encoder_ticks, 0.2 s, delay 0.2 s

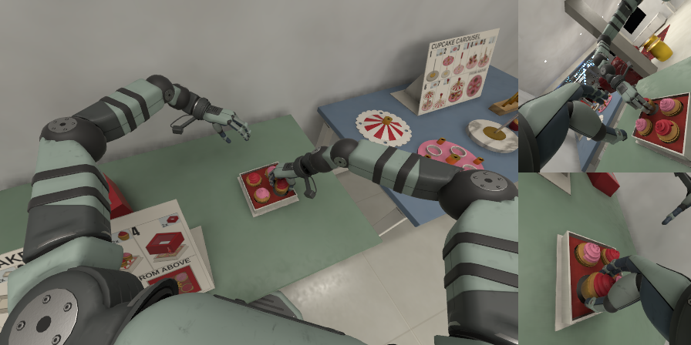R joints 91 19 71 86 35 -10 -100, 497 33 57, 0 0 -100, 17 99 0, 44, tips 13 9 105, 20 65 106, 5 67 106, -8 34 53. L joints 95 47 76 64 40 -71 -134, 542 192 201, -3 -52 -85, 6 85 -53, 62, tips 13 -2 105, 20 -77 106, 6 -77 105, -8 -34 55. Torso joints 783. Base. Head 14 55. Camera 126 19 655, 55 14 -82, 24 -97 0
3083,2268,2860,3025,2452,1938,914,44,13,9,105,20,65,106,5,67,106,-8,34,53,3133,2578,2913,2777,2500,1241,522,62,13,-2,105,20,-77,106,6,-77,105,-8,-34,55,783,0,0,2048,2207,2673

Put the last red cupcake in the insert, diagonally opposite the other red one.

3054,2260,2847,3005,2430,1948,894,29,13,13,104,20,64,105,5,65,105,-8,34,52,3127,2577,2912,2775,2496,1242,519,63,13,-2,105,20,-77,106,6,-78,105,-8,-33,55,787,0,0,2048,2206,2671
